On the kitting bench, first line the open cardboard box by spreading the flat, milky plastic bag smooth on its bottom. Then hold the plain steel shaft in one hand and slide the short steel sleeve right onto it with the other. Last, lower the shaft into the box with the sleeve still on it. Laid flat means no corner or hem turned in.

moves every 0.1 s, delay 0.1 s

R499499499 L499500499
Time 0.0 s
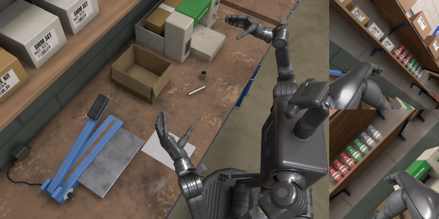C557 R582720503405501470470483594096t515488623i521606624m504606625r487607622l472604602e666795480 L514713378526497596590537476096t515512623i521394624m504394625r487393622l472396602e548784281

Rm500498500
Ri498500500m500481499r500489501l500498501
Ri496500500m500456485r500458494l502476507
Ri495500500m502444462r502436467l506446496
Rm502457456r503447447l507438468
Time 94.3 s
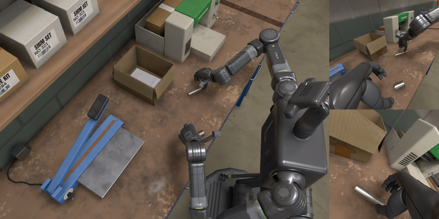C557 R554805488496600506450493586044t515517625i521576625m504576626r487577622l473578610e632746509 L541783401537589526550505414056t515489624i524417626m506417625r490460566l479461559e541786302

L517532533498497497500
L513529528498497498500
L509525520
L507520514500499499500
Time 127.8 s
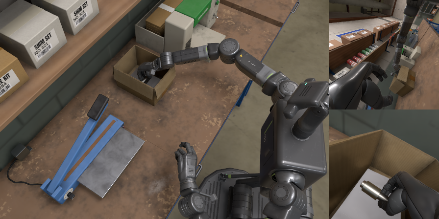C557 R476811498483597485417494555014t513529624i517559625m503557625r487556619l472555609e581745490 L520760367467559573471568432044t515483624i523424626m506424625r490460566l479461560e566765252

R502500500
hold
hold
R501498499
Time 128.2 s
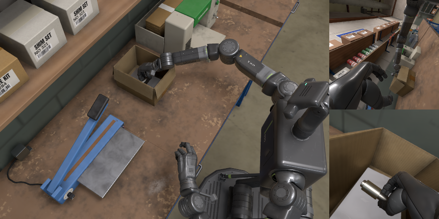C557 R476812498484597485417495555014t513529624i517559625m503557625r487556619l472555609e581746490 L520760367467559573471568432044t515483624i523424626m506424625r490460566l479461560e566765252

hold
R501499499501500499500t502518495i502488496m501496499r500499500
Rt501500500i500499500m500499500r500499500
R501499499500500500500t500499500i500501500m500501500r500501500l500501500
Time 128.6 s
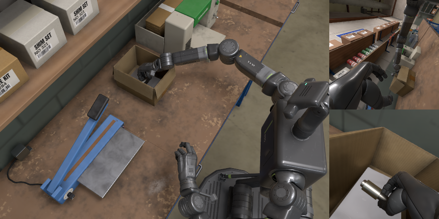C557 R476812498484598486417495555016t513528625i517559625m503558626r487556620l472555609e581746490 L520760367467559573471568432044t515483624i523424626m506424625r490460566l479461560e566765252

Rt500499500i499502500m500502500r500502500l500502500
Rt500499499i499502499m500503499r500503500l500503500
Rt500498500i499503500m500503500r500504500l500504500
Rt500494499i501509500m500510500r500510501l500512500
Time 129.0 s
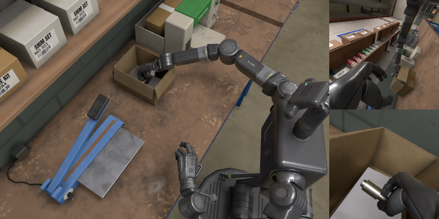C557 R476812498484598485417495555021t513525624i516562625m503560625r487558620l472557609e581746490 L520760367466559573471568432044t515483624i523424626m506424625r490460566l479461560e566765252

Rt501493500i503512501m500511500r500512501l500517501
Rt501495500m500511500r500512501
Rt501498500i503505500m501506500r500508501l500509500
Rt501500500i502501500
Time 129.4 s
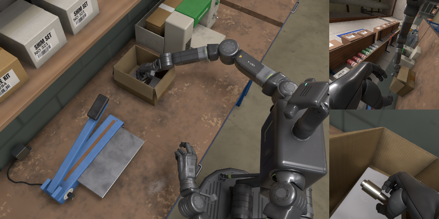C557 R476812498484598485417495555039t514519624i519573626m503572625r487572621l472574610e581746490 L520760367467559573471568432044t515483624i523424626m506424625r490460566l479461560e566765252

R501498500i502500500m501501500
hold
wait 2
R501496500
R501491500
